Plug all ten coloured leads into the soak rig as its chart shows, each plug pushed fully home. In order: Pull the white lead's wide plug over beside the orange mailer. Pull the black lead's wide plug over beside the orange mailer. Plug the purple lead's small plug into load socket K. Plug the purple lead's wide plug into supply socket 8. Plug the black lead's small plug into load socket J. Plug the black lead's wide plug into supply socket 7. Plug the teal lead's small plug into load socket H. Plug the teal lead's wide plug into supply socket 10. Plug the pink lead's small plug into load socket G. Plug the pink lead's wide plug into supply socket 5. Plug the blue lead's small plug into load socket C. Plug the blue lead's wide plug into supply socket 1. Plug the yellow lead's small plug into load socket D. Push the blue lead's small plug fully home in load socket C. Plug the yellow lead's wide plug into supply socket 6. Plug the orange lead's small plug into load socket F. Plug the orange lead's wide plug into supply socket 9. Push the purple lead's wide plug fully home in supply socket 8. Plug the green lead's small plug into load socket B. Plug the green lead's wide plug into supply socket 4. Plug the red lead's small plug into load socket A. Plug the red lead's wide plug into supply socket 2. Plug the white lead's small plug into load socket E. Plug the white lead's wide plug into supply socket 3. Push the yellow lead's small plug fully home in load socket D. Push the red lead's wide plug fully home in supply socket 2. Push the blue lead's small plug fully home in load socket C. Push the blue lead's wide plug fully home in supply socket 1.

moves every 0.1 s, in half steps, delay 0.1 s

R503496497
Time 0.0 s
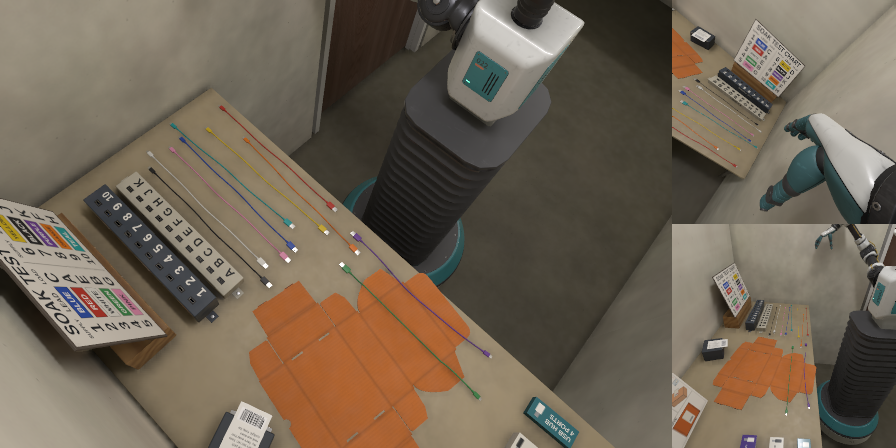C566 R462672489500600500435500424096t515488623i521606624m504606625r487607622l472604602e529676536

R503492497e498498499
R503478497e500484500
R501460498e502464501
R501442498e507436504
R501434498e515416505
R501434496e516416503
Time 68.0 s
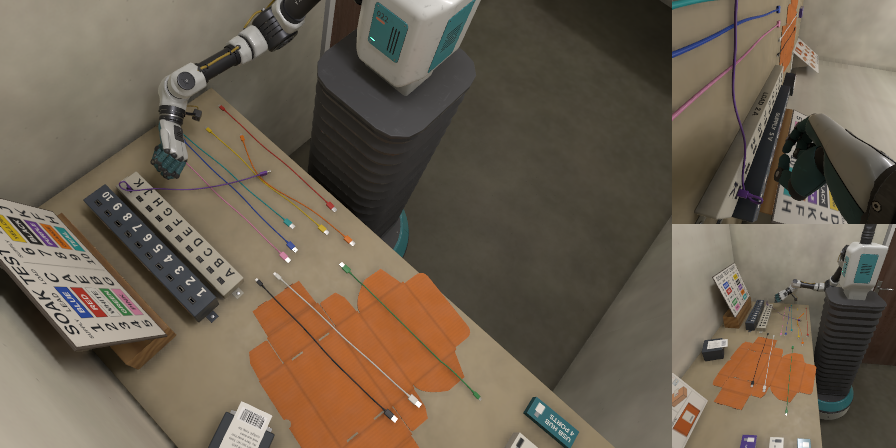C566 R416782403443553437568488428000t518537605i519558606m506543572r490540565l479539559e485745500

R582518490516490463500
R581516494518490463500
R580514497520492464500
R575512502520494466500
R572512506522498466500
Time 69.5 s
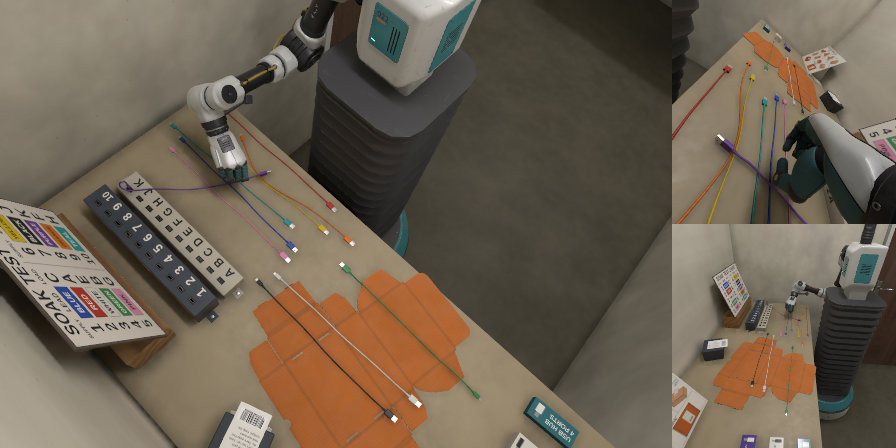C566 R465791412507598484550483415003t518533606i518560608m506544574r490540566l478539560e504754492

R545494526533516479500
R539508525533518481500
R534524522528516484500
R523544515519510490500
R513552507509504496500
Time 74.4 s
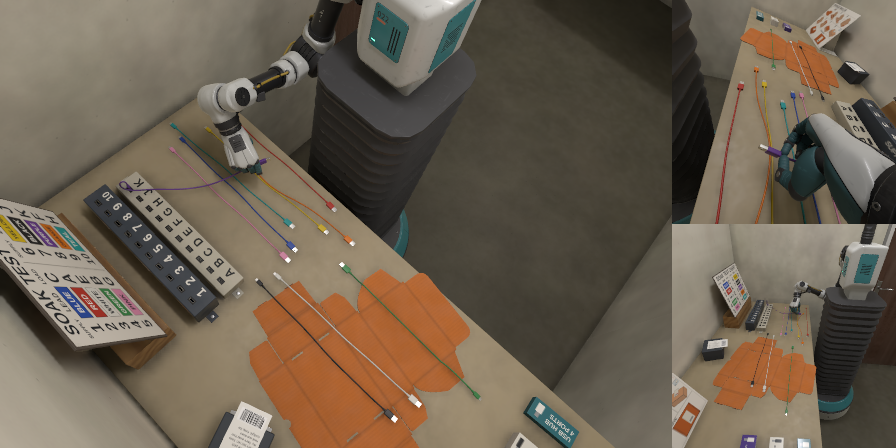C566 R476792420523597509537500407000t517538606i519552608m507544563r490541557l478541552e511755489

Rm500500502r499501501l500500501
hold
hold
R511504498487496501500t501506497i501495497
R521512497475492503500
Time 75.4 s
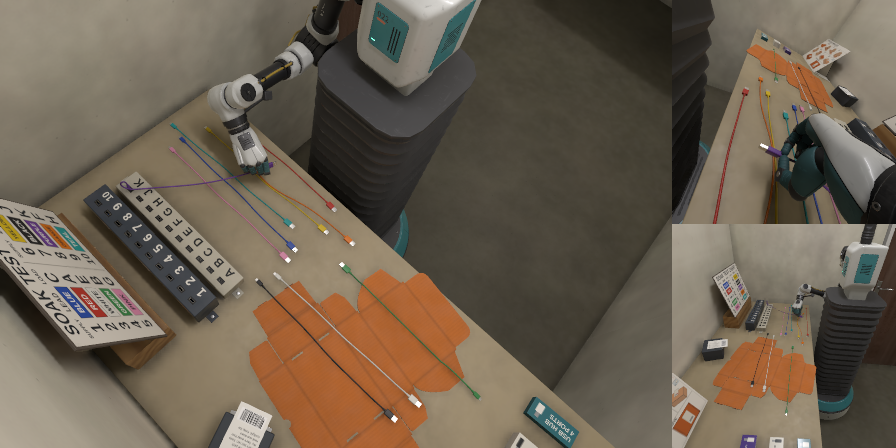C566 R481795419521597487543479412000t517538606i519551608m507545564r490542557l479541552e514754500

R527504506462502504500
R525502508462506504500t501504498i501495498m500500501r500500501l500500501
R522500511464510506500
R517498516465514509500m500500502r500499502l500499502
R514498520469518510500
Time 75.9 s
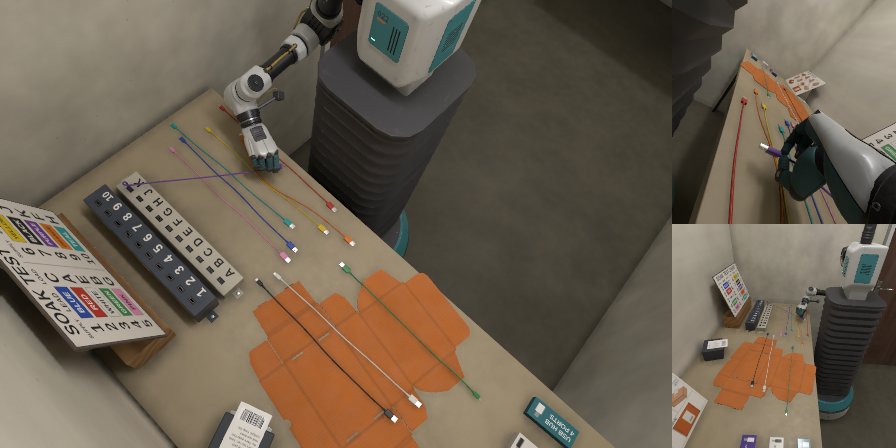C566 R487796419516589458542455421000t517538606i519552608m507545565r490543557l478542552e517750516

R508498526474522508500
R502502527477524509500
R492510517486518507500
R481520502
R474520490t501506497i501494496
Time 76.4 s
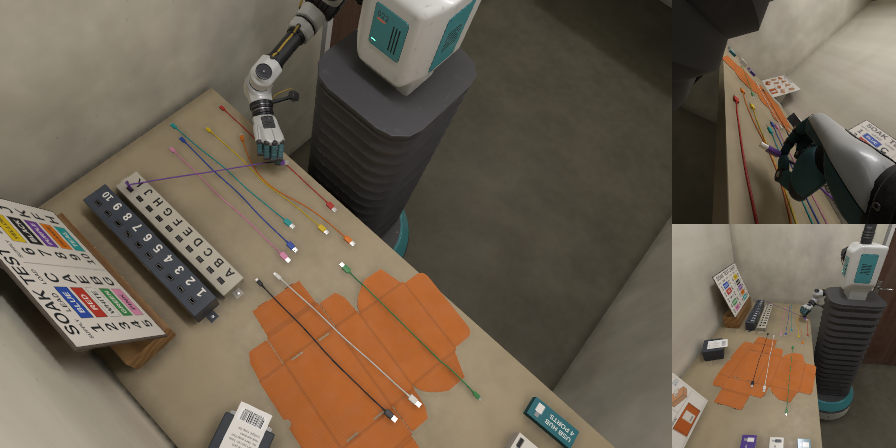C566 R487797425501579439534442425000t517538607i519551609m507545566r490542559l478541554e520742530

R472518488
R481510492t501507496i501493495m500500498r500501498l500501498
R493506496
hold
R502500498
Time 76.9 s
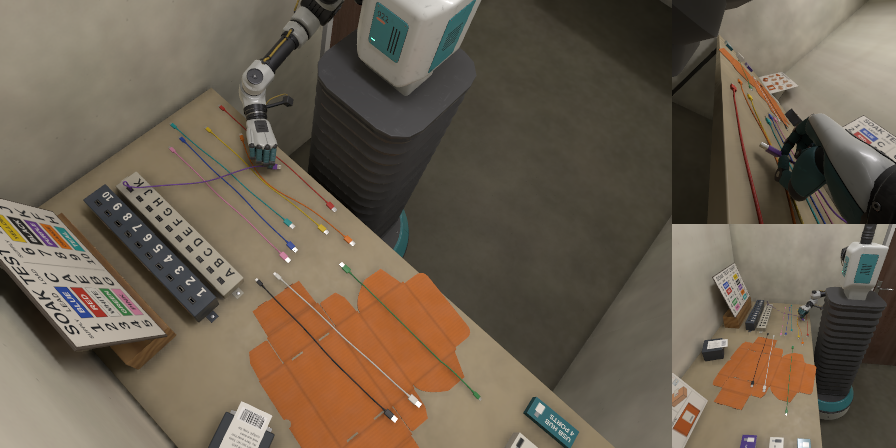C566 R482800423501579439533442426000t517538606i519551608m507545565r490543557l478541552e517744526

hold
Rm500500499r500501499
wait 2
R499498496t501506497i501495496r500499500
R499498496500500498500t501502498i500500498m500501503r500499502l501500501
R499492496t500497500i499507499m499499509r500499505l501498506
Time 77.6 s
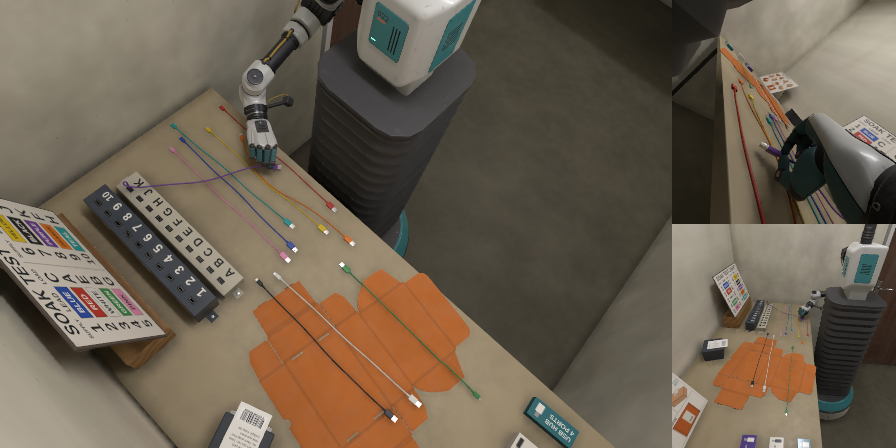C566 R483801423501579439533442426000t517538606i519551608m507545563r490543556l478542552e517744526

R501484496t500495501i499509500m500500507r500498506l501498507
R501472496t500495501i499508500m500499504r500499504
R502468498502500498500m500500502r500500502l500499503
R500476498513498497500i500501500m500500502r500500502
R499490496526498492500l500500501
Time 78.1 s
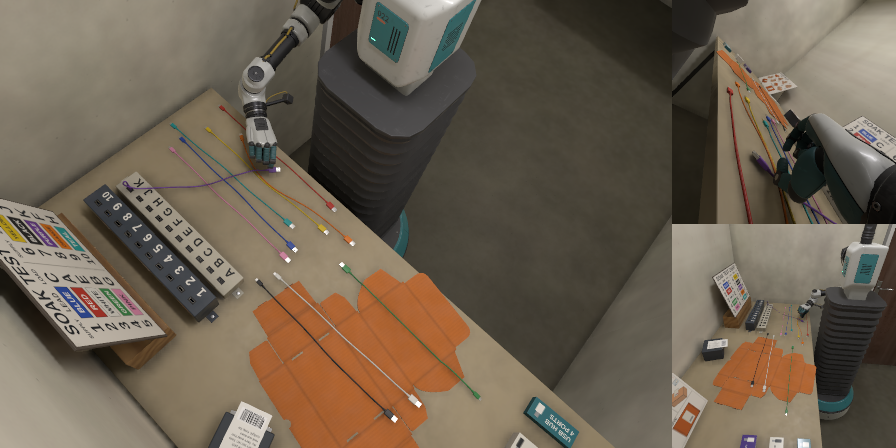C566 R483797423502579439533442425004t517534607i518561608m507544571r490541563l479539558e516743528

R497500493535500489500m500500502r500500502
R497502493538500488500r500500502
R499502496538500488500
R497502495539500488500m500500501r500499501
R497502495539500488500
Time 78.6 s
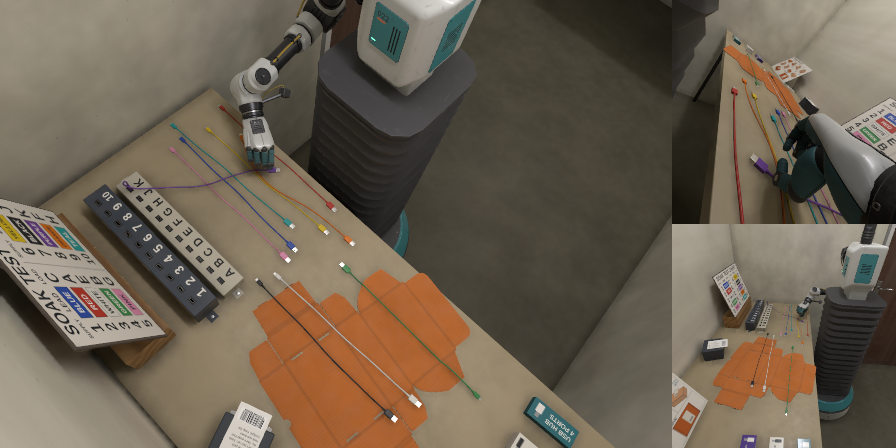C566 R483797423509591460529460413004t517533607i518561608m507544573r490541565l478539559e519747521

R497502495539500488500
R497502493538500488500
R499504494537500490500
R499504494538500488500
R499506496537498490500
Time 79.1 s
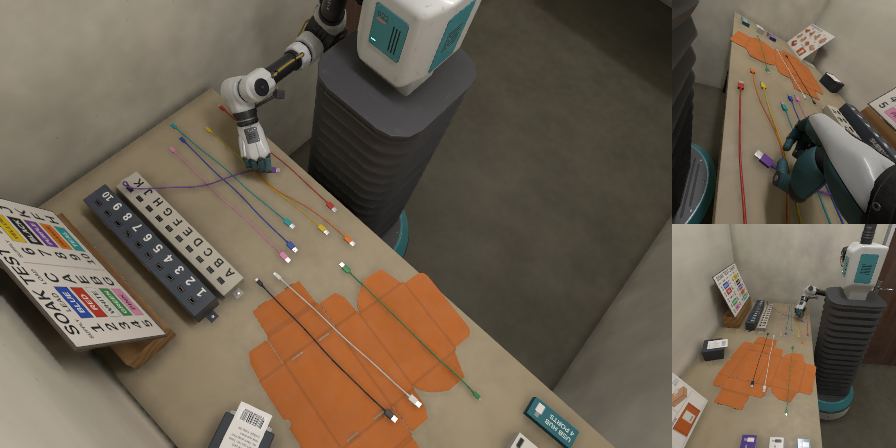C566 R482798424518598489526485405004t517533607i518561608m507544574r490540566l478539559e520753507

R499506496526498492500
R501506496
R500504498
hold
hold
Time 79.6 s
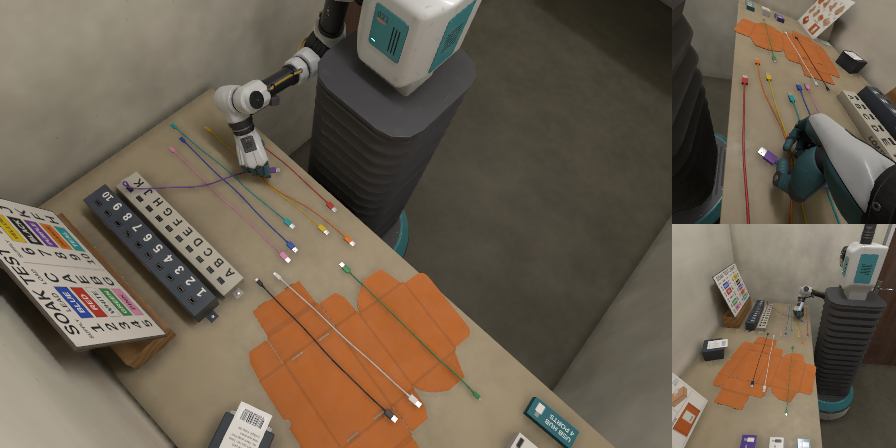C566 R482800424524597507527500404004t517533607i518561608m507544574r490540566l478539559e520756496

hold
R500506500500512502500
R500514502500522502500
R499520504500530502500
R500520502500528502500
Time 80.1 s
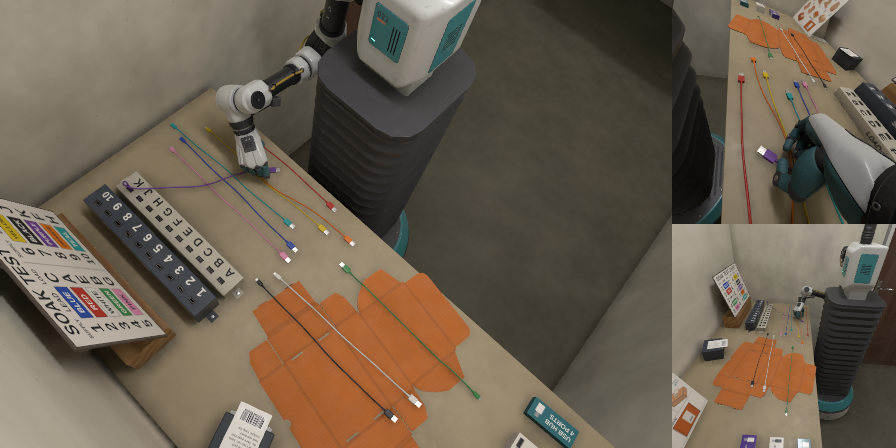C566 R482802424524597505521500402004t517533607i518561608m507544574r490540566l478539559e522755497

R500520502500520500500
R500518498
R500516498
R500512498
R500510498
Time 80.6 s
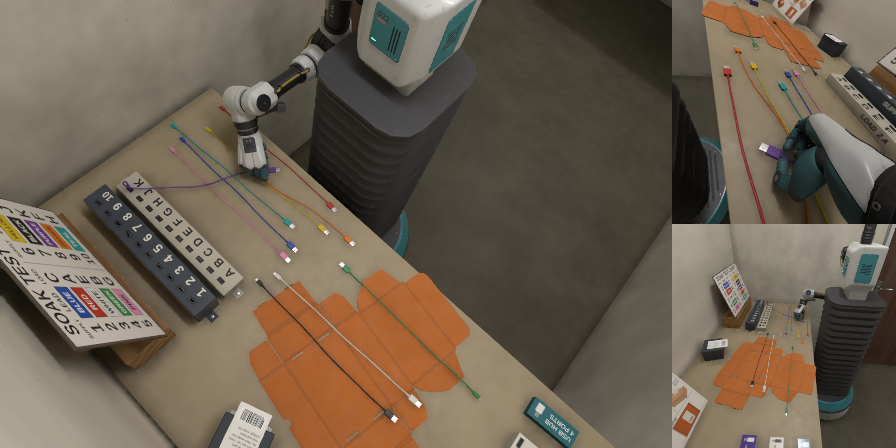C566 R482806425524597502507500400004t517533607i518561608m507544574r490540566l478539559e525755500

R500508498
hold
hold
hold
Rt499504500i500495500
hold
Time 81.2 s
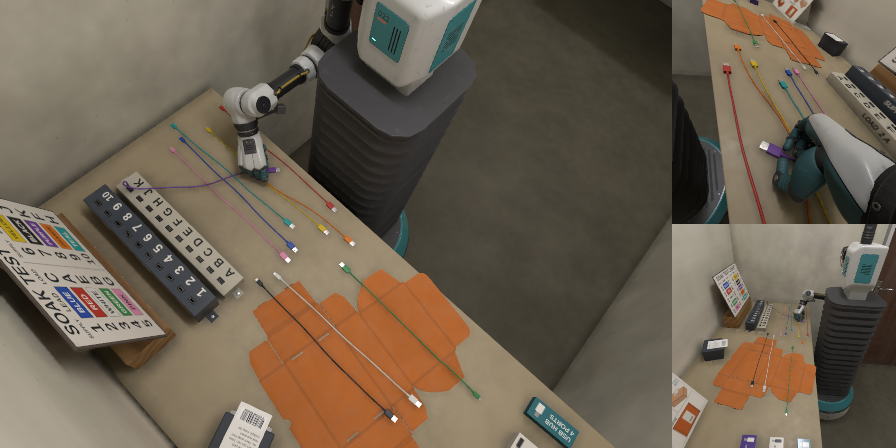C566 R482808425524597501507500400004t518533606i518561608m507544574r490540566l478539559e525755499

hold
Rt500502501i500496501
Ri500496501
Rt500496501i500495500
Ri501495499
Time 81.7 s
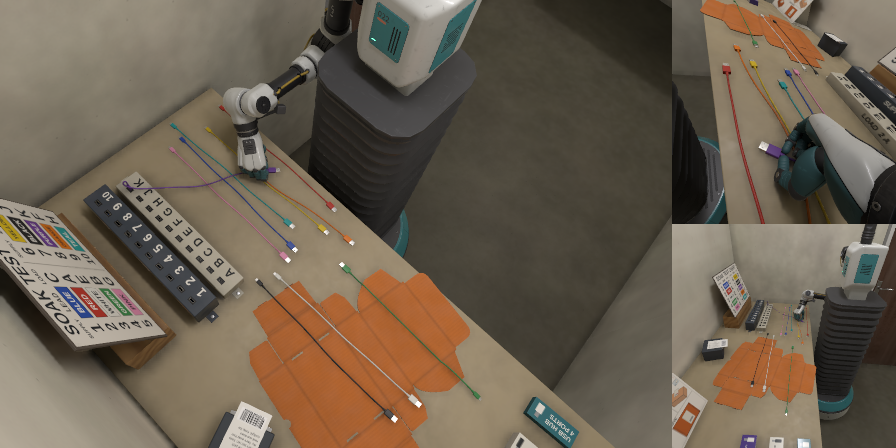C566 R482807424524597501507499400000t517538606i519555608m507544574r490540566l478539559e525755499

Ri501495499
Ri501496499
Rt500499500i499500500
Rt500502500i500498499m500500499
Rt500504499i500497498m500500497r500500497l501500498
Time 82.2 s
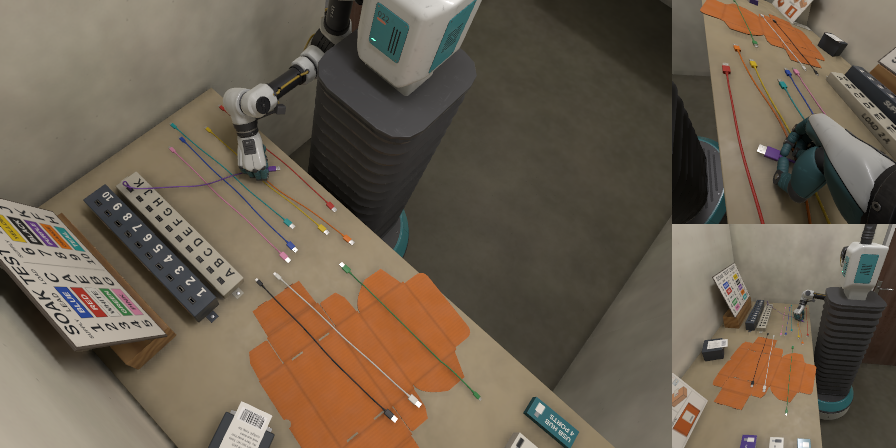C566 R481808424524597501507500400000t518535605i520550607m507544574r490540566l478539559e525755499

R502500500
R502492500m500500497r500500497l501500497
R502486498t501504499i501496498m500500497r500500497
R500478498t501505498i501495497m500500497r500500497l500500498
R500470498t500503499i500497499m500500497r500500497l500500498
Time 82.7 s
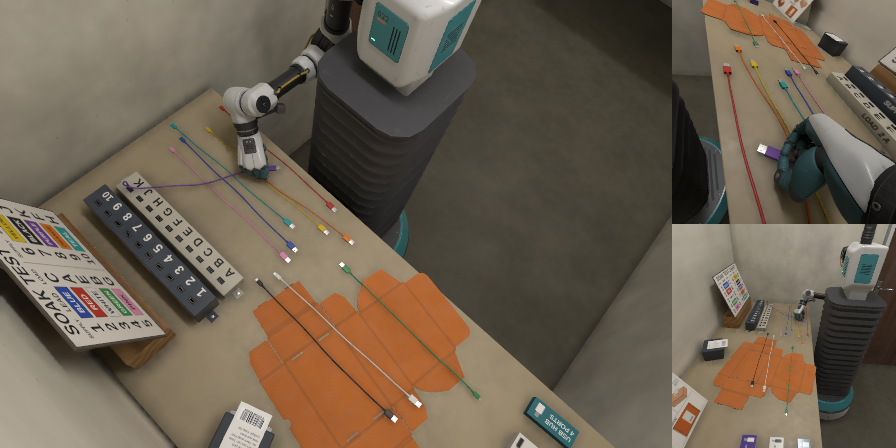C566 R482807425524597502507500400000t518536606i519550607m507544570r490540562l479539557e525755500

R500462498m500500497r500501498l500501498
R502452498
R500446498i501497498l500501499
R502448498
R500456498
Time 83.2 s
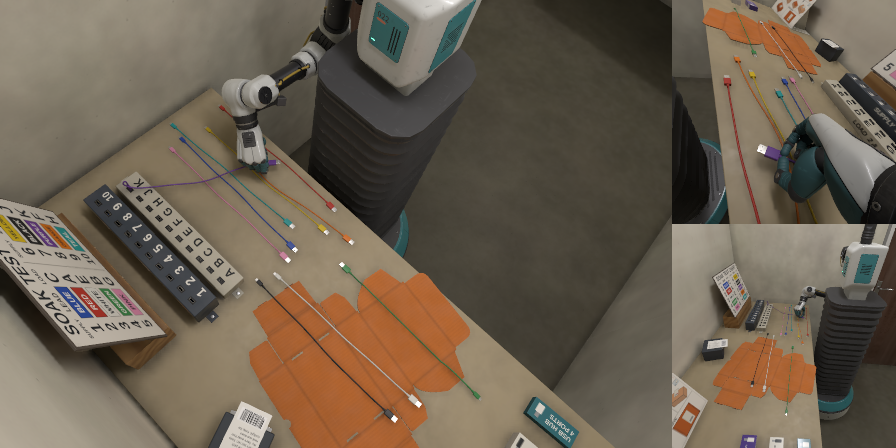C566 R482798425524597502507500400000t517536606i519550608m507544566r491541559l479540554e524755501

R500472498
R500486498
hold
hold
R491482496t500504499i500496498
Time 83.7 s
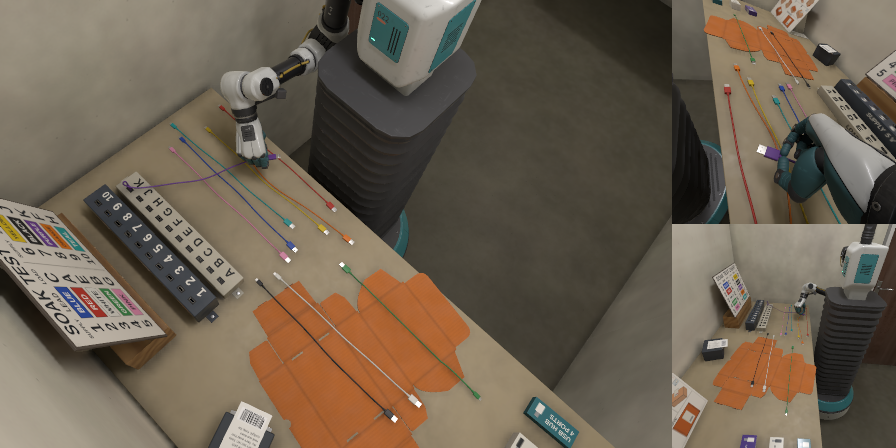C566 R482792425524597502507500400000t517536606i520550608m507544566r490541559l479540554e523755502

R480466496r499501499
R472456496m500500499l500500499
R476460497t501505498
R480464496r500501499
R486470497
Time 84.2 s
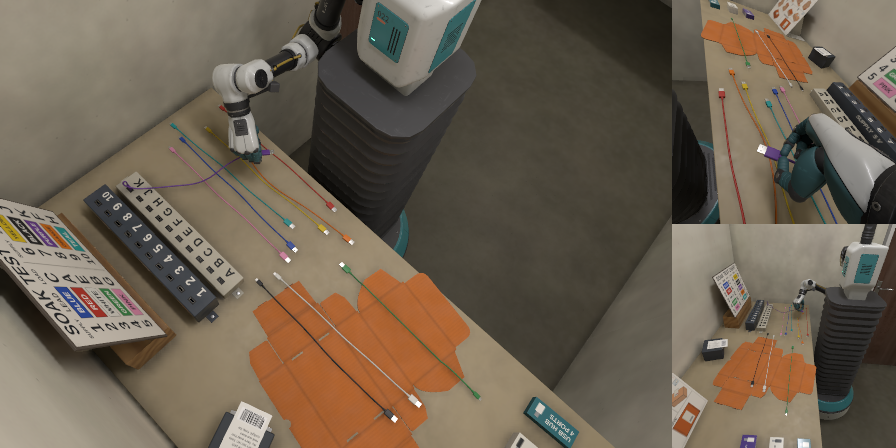C566 R477785425524597502507500400000t517536607i519550608m507544565r490542558l478541553e516754503

R493480496
hold
hold
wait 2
B501499500
B504493498
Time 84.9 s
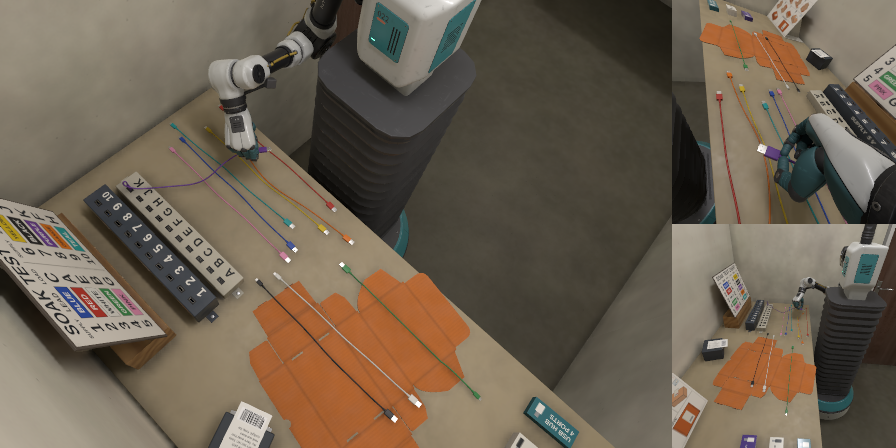C566 R476782424524597502507500400000t517536607i519550608m507544565r490542558l478540553e512753504

B508485496
B510482494
B507487496
hold
hold
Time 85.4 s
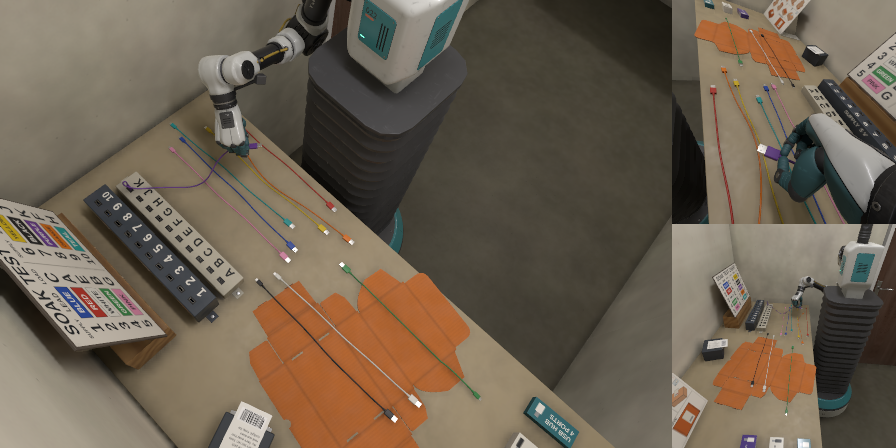C566 R468782427524597501506500400000t517536607i519550608m507544565r490542558l478540553e506753506

hold
hold
hold
hold
R496500501
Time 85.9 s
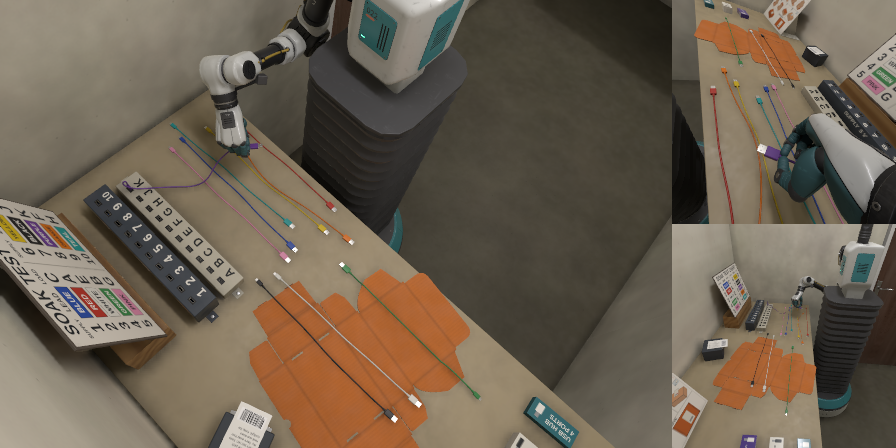C566 R469782427524597501506500400000t517536607i519550608m507544565r490542558l478540553e506753506

hold
hold
hold
hold
hold
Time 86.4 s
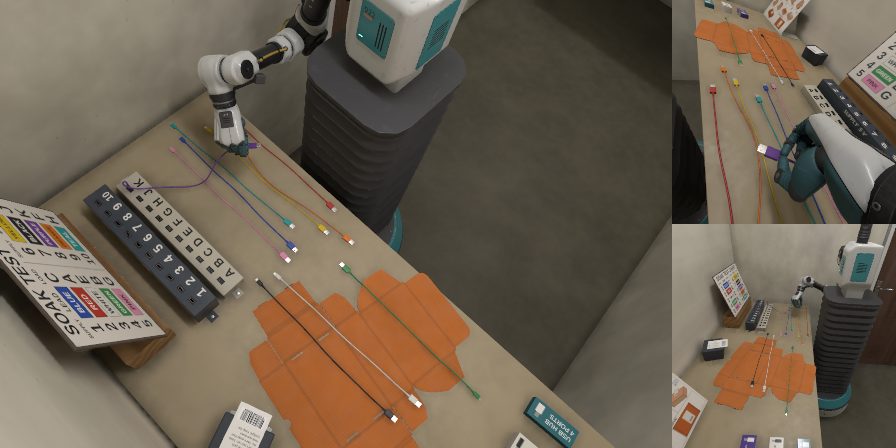C566 R469782427524597501506500400000t517536607i519550608m507544565r490542558l478540553e506753506

R479500483494492511500
R458500469488484520500
R442498455484480527500
R438496452484480529500
R438494452483480531500m500501499l500501499
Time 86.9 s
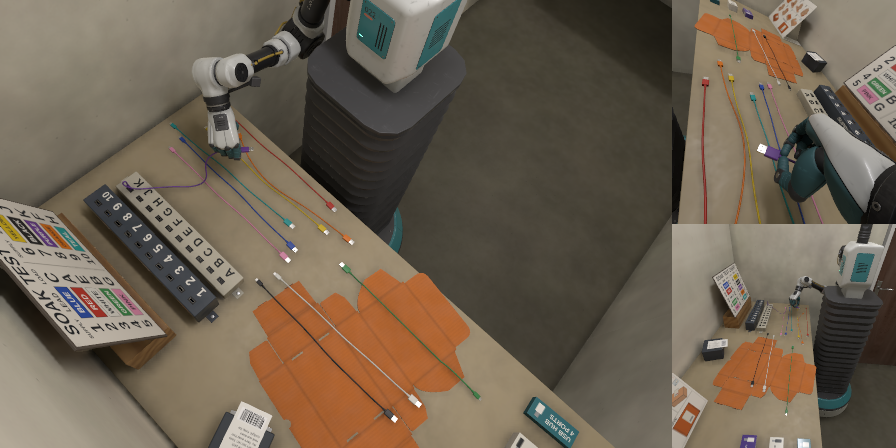C566 R462782423514599497514495401000t517536607i519550608m507544565r490542558l478540553e503754502

R438492452483478533500i501495497r500500499
R438490454483480533500t501506497i501494496
R438488454483480533500m500500499
R438486454485480534500t501507497i502493496
R438482452487480534500t501505498i501495497r500501499
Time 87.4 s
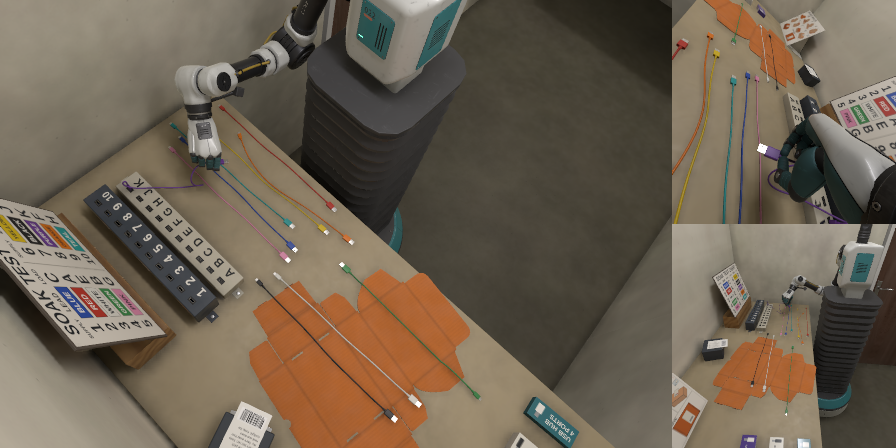C566 R446781411491598484533487406000t517536606i519550608m507545564r490542557l478541552e497754493

R438480452487482534500
R440478455487482534500
R442476455486482536500
R442474455486482536500r500499500
R442472455488482536500
